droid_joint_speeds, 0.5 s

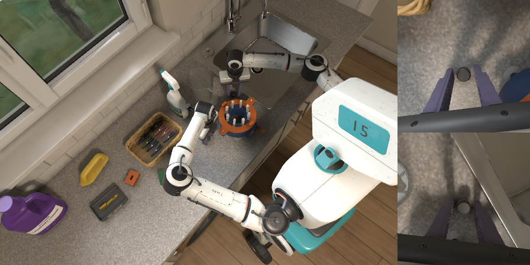R joints 90 9 -93 53 92 -88 -106, 589 -75 18, 0 0 -100, -50 -86 0, 38. L joints 106 34 -113 95 -78 75 79, 483 165 19, 0 0 -100, 38 -93 0, 38. Torso joints 374. Base. Camera 39 439 1211, 37 -20 -91, -60 -79 -8

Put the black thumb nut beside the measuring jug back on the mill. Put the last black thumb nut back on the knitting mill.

[0.00, 0.00, 0.00, 0.00, 0.00, 0.00, 0.00, 1.00, 0.00, 0.00, 0.00, 0.00, 0.00, 0.00, 0.00, 1.00, 0.000, 0.000, 0.000, 0.000]
